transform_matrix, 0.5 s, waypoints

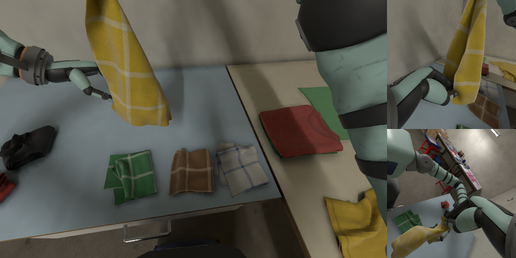R 472 86 528, 0 -1 -100, -41 91 -1, 0, tips 15 39 103, 18 44 105, 5 40 103. L 481 135 326, -47 -59 -66, -78 62 1, 0, tips 12 -42 101, 18 -45 104, 4 -45 104. Base. Head -5 38. Camera 228 -5 567, 57 -7 -82, -8 -100 3
right matrix: -0.910 -0.414 0.003 0.472 -0.414 0.910 -0.005 0.086 0.000 -0.006 -1.000 0.528; gripper: 0.000; thumb: 0.015 0.039 0.103; index: 0.018 0.044 0.105; middle: 0.005 0.040 0.103
left matrix: -0.405 -0.782 -0.474 0.481 -0.516 0.623 -0.587 0.135 0.755 0.007 -0.656 0.326; gripper: 0.000; thumb: 0.012 -0.042 0.101; index: 0.018 -0.045 0.104; middle: 0.004 -0.045 0.104
base: 0.000 0.000 0.000
head: -0.087 0.664

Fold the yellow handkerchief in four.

right matrix: -0.991 -0.133 -0.003 0.480 -0.133 0.991 -0.003 0.054 0.004 -0.003 -1.000 0.522; thumb: 0.017 0.065 0.087; index: 0.016 0.022 0.093; middle: 0.004 0.035 0.099
left matrix: -0.375 -0.844 -0.384 0.485 -0.653 0.534 -0.536 0.142 0.657 0.050 -0.752 0.339; thumb: 0.017 -0.062 0.088; index: 0.016 -0.026 0.095; middle: 0.004 -0.037 0.100
